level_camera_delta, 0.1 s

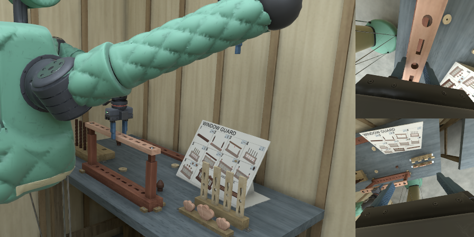R 174 44 1342, 0 100 0, 67 0 -74, 110. L -231 429 1488, 0 100 0, 74 0 67, 43. Base. Camera 666, 1 22 97, 100 -5 0

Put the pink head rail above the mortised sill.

R500499500500500500500 L500509500500500500490 B500500500
